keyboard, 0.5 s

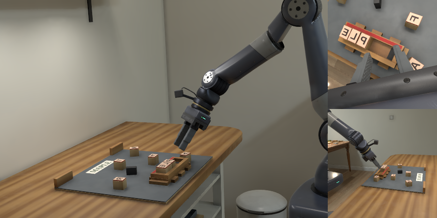R 31 395 1366, -54 83 -16, -27 1 96, 43. Camera 485, -1 20 98, 100 5 0

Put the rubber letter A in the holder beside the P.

> d26 f1 w33 e33 l1
